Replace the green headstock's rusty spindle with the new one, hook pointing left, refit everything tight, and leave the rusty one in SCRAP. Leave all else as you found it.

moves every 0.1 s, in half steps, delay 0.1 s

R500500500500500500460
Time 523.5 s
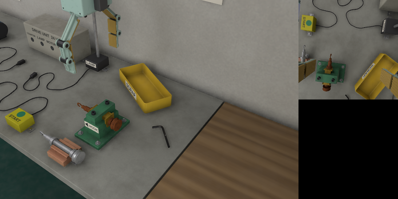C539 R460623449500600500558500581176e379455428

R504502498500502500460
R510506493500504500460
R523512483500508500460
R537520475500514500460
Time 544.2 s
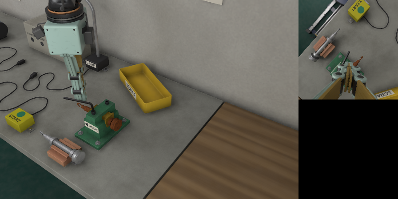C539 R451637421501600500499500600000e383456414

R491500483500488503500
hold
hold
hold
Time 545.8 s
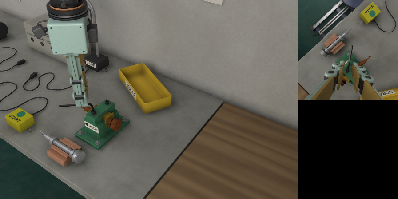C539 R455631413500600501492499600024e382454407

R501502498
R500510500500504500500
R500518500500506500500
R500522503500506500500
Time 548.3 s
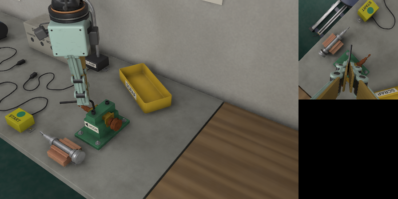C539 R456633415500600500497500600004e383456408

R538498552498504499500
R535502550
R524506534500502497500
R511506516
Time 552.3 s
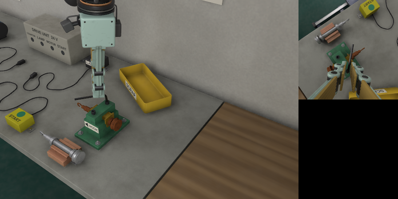C539 R465633424493600498479500598014e390464415

R497494523500500497500
R496500542500500493500
R493500552503500490500
R495500549503500492500
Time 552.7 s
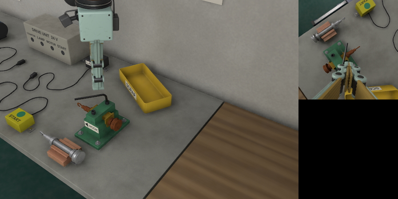C539 R464632431496600498479501598000e388462418

R496502532502498494500
R493510510502490497500
R482518494503484500500
R479524479503480500500
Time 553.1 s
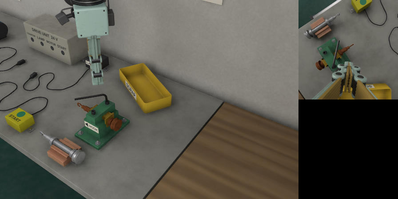C539 R463633436500600499474501597000e386460422

R477524467500480500500
R479514441500478500500
R492506418500478500500
R520500412502480501500
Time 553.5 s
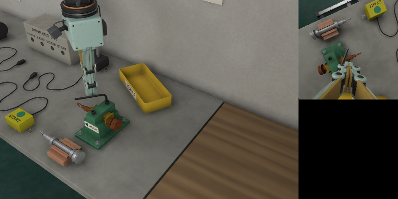C539 R459637427501600500459500591000e386460418

R550500425499480502500
R577500453499480502500
R589500485497480500500
R587500524498478499500
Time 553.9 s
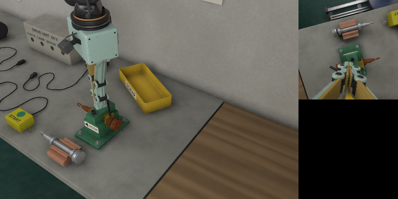C539 R470637413499600501446499584000e391463407

R572502558497478498500
R542500583498480496500
R511500594498480496500
R470500588498478496500
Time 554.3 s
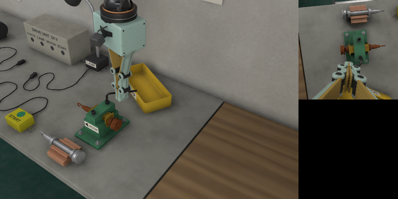C539 R483637426498600500434499575000e398472413

R438500571501478496500
R415500538502480497500
R410498502503480500500
R417498464502478501500
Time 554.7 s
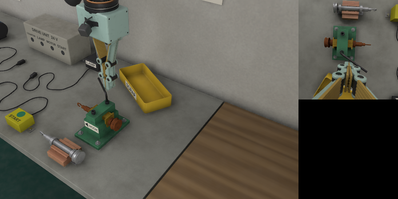C539 R469637438501600499423501564000e392467423

R436498436502478504500
R469500416502480504500
R503502407502480504500
R541500418499480504500
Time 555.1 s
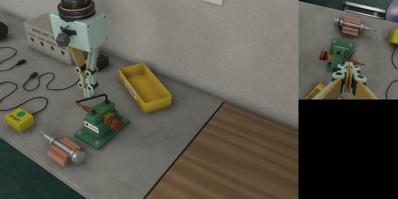C539 R459637424502600500414501550000e386459416

R569500440498480503500
R587502476497480500500
R591500509497480500500
R577500547498480499500
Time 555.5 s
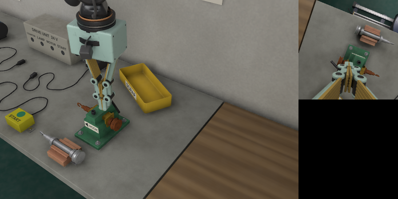C539 R473637414499600501407499537000e392465407

R557502574497478498500
R519500590498478496500
R485500595499480494500
R447500575501480496500
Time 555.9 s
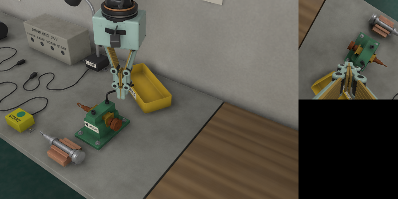C539 R482637429498600500402499521000e398473416

R424498550501480498500
R412500513503478500500
R412498480503478500500
R428498442502480501500
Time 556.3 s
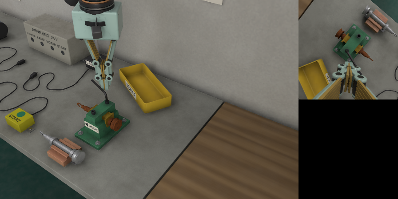C539 R466637437501600499400501506000e390465423

R454500419500480503500
R492502408501480506500
R527500412501480506500
R561500433499480504500
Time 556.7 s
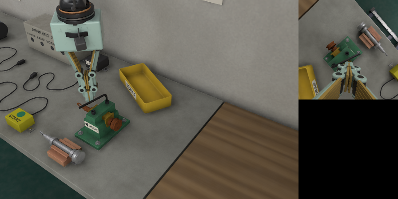C539 R459637421501600501400501491000e386459414

R583500461499480502500
R591502499497480500500
R584502532496478499500
R564502567497478498500
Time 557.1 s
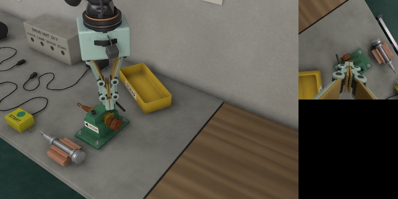C539 R476637415499600501403499476000e394467408

R535502585498480496500
R496500590499480494500
R463500585501480496500
R443498562501478496500
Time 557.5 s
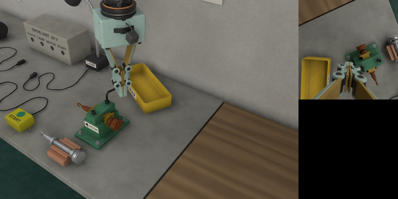C539 R481637432499600499408499461000e397472417

R439498537501478498500
R449498514502480501500
R465500503503482502500
R481500498502488501500
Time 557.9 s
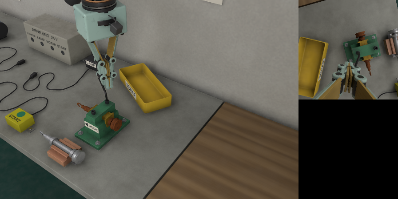C539 R469637439501600499415500447000e391466423

hold
R500500500500500503500
hold
hold
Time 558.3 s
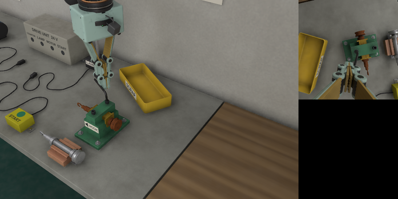C539 R468637438500600500417500444000e390465423

R500500500
R500496500
R500488500
R500478500
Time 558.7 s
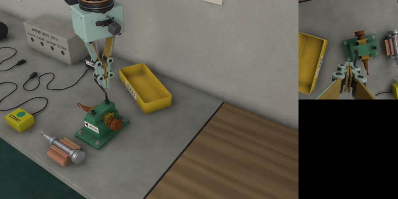C539 R468637438500600500417500444000e390465423

R500472500
R499476494500500500524
R499484482
R498494470
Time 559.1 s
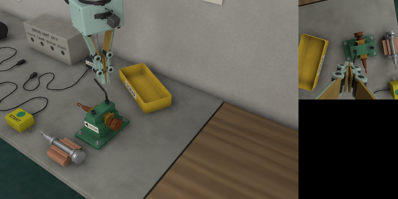C539 R468632438500600500417500444005e388462422

R495498464
R494500468
R496500482
hold
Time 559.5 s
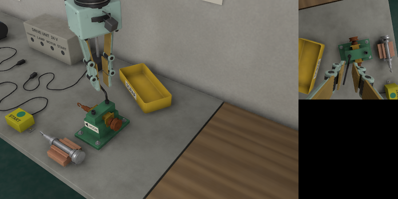C539 R467631431500600500417501444024e387460418

hold
hold
R502510501500504500500
R502518501500510500500
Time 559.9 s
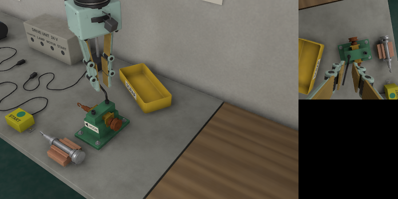C539 R467631431500600500417500444024e387460418

R502524501500512500500
R502520501500512500500
R502512501
hold
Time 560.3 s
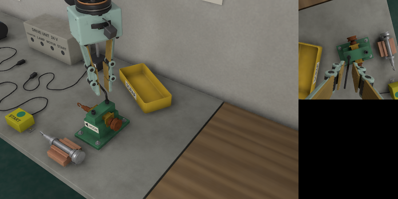C539 R467636431500600500413500451024e389463418

hold
R500500500500500500476
hold
hold
hold
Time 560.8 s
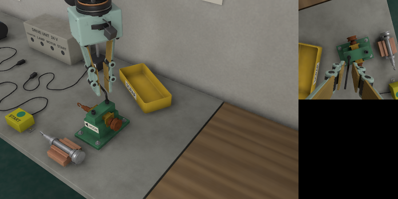C539 R467636431500600500413500451018e389463418

hold
hold
hold
hold
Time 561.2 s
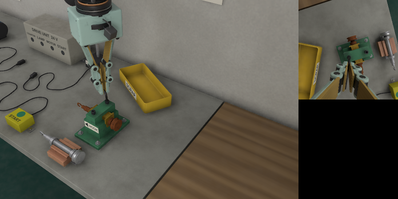C539 R467636431500600500413500451004e389463418

hold
hold
R500496500
R500492500
R500488500
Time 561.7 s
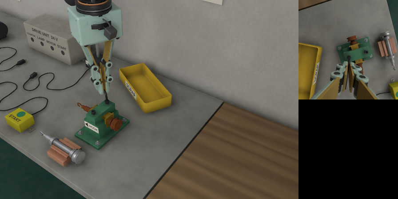C539 R467635431500600500413500451003e389463418

R498488499500502500500
R487490497497510498500
R472492494496520495500
R455494493492530491500
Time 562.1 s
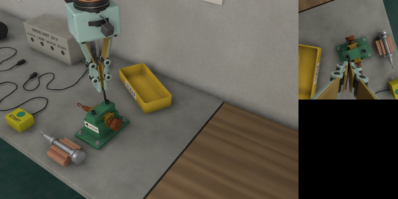C539 R466633431501600499410501456003e388461418

R441496488490538490500
R437496487489542489500
R437496487489540491500
R442500491489538491500
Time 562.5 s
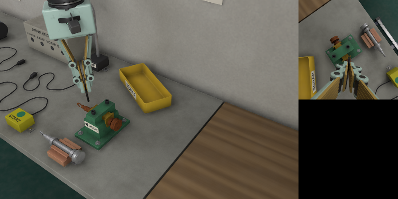C539 R454632428509599492402508482003e379454421

R444502487489538494500
R446500489490538493500
R446498489490538493500
R446500489490538493500
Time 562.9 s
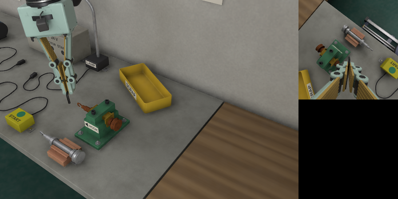C539 R442632426513598483401514509003e373449425

R452508491489534494500
R460522492491528495500
R476546495494518498500
R490568497
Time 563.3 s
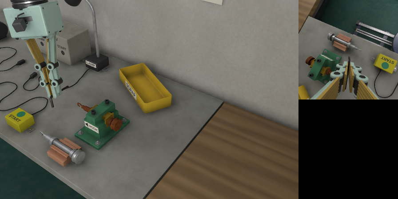C539 R432635424513596474407521530003e371448429

R498584499
R500588500
R500578500
R500564500
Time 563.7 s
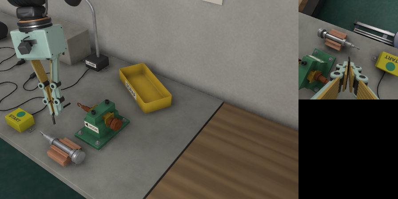C539 R432653424512596473407520531003e382459434

R499540502
R499520502
R500506500
hold
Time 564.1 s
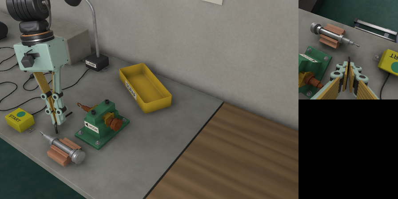C539 R431661424512596474407520531003e388467436

hold
R500500500500500500524
hold
hold
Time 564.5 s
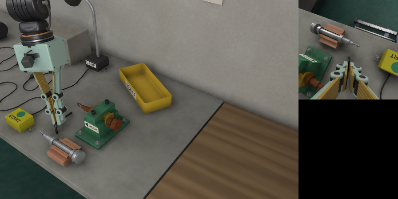C539 R432661424512596474407520531006e389467436

hold
hold
hold
hold
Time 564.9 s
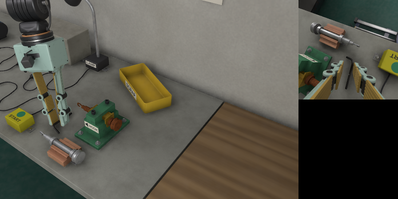C539 R432661424512596474407520531030e389467436

hold
R497502500502500501500
R496502502508502503500
R494504501515502507500
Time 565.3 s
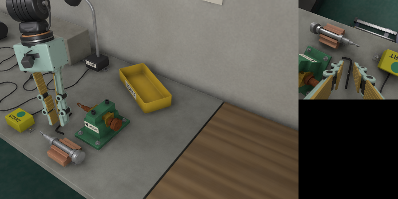C539 R431661424512596475407519531030e389467436

R496504499517500508500
R494504501518500509500
R493504502517502508500
R494502501518502506500
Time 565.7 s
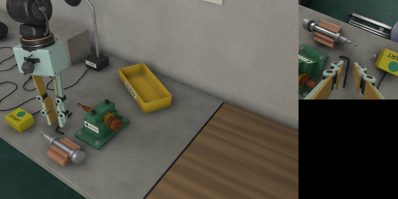C539 R430662424506599486406511534030e390466429

R494504501517502508500
R496504499515502507500
R497504500514500505500
R497502500512500504500
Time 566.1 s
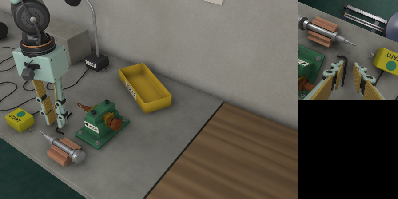C539 R429663424502600496407503536030e391466422

hold
hold
hold
hold
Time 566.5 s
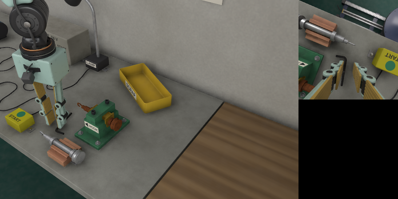C539 R429663424500600500407500536030e392466418

R500486500
R499468502
R499442502
R500426500500500500492
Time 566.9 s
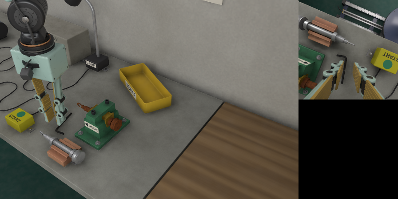C539 R429658424500600500407500536030e390464418

R500414500
R500418500500502503500
R504436501500510503500
R510460500499522502500
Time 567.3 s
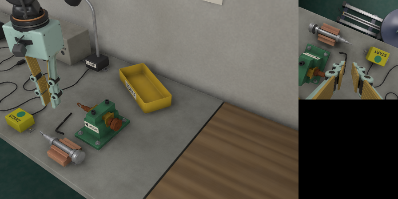C539 R429641424501600500407500537022e378452416

R520482500499542502500
R527496501500558503500
R530502500502566501500
R532502502500570500500
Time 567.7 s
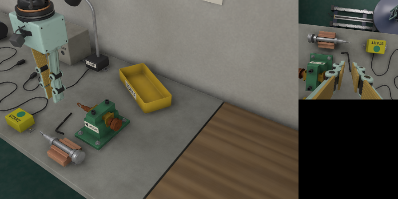C539 R433637424500600500425500566022e376450416

R530500500498572499500
R532500502498572499500
R532500502501570498500
R532500502501570498500
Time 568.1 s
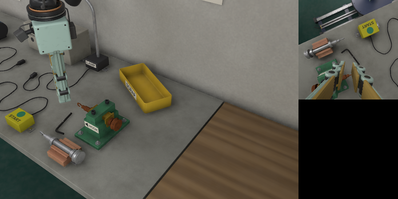C539 R440637425500600500468500595022e378452416

R531500499500570500500
R532500502498572499500
R530502500498572499500
R530500500500570497500
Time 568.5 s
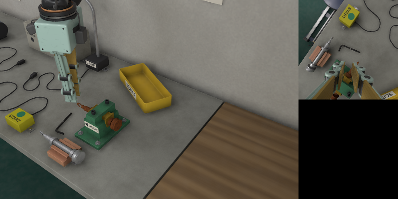C539 R447637425499600500520500598022e381455415

R533500500500570497500
R532500502501570498500
R532500502501572498500
R531500499501572498500
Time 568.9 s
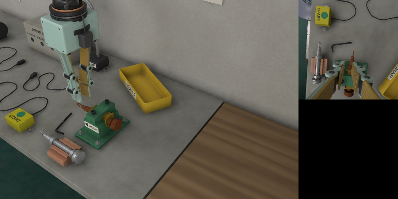C539 R453637425499600500567500575022e384457415

R530500500498570499500
R532500502498570499500
R532500502501572498500
R530500500501572498500
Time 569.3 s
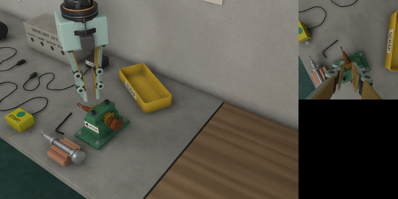C539 R460637425500600500595501531022e387460415

R530502500500570500500
R530500503498570499500
R532500502500568497500
R527500501500564497500
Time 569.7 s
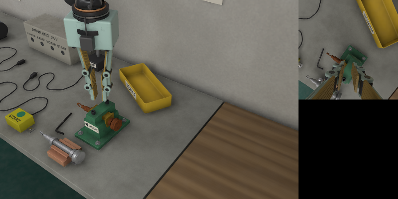C539 R466637425499600500598501479022e390463415

R523500500501548498500
R514502501500532500500
R507506500
R502512501500504497500
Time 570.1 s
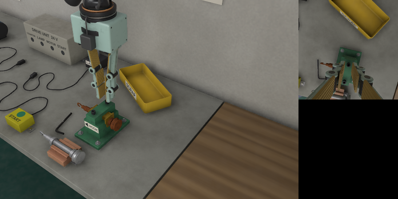C539 R470637426499600500586501449022e392466415

R500516500
R500516500
R500514500
R498508499500500500487
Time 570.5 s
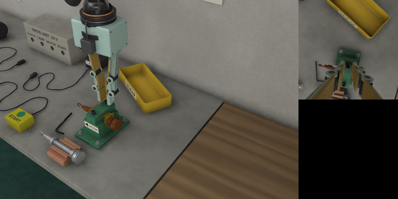C539 R471641426500600500586500448022e393467415

R500502500
hold
hold
hold
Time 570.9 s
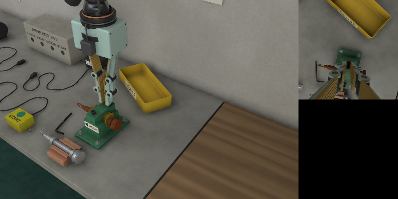C539 R470641426500600500586500448010e394468415

hold
R500500500500468500500
R500500500500438500500
R500500500500426500500
R500500500500426500500
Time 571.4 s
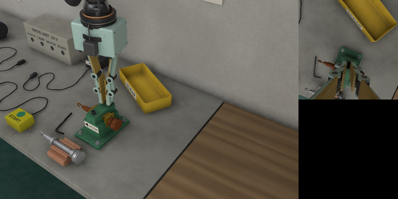C539 R470641426500600500595500468010e394468415

R500500500500424500500
R500500500500424500500
R500500500500426500500
R500500500500426500500
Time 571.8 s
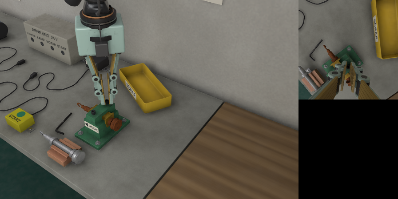C539 R471641426500600500597500523010e394468415

R500500500500426500500
R500500500500426500500
R500500500500426500500
R500500500500426500500
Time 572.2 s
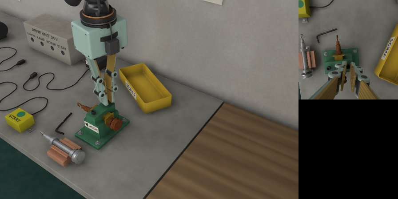C539 R471641426500600500571500571010e394468415

R500500500500426500500
R500500500500428500500
R500500500500448500500
R500500500500472500513
